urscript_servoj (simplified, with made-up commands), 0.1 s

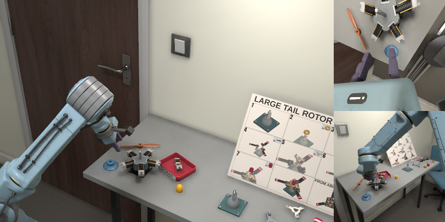R joints 46 41 60 123 -102 56 -61, 539 -60 116, 36 -24 -90, -85 -49 -20, 42. Torso joints 510. Camera -462 -842 1092, 73 42 -54, 51 -86 2
servoj([0.8064, 0.7189, 1.0520, 2.1518, -1.7719, 0.9827, -1.0691])
rq_move(107)
set_torso([0.510])

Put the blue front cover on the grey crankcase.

servoj([0.6795, 0.7247, 0.9494, 2.2204, -2.0025, 1.0010, -1.1343])
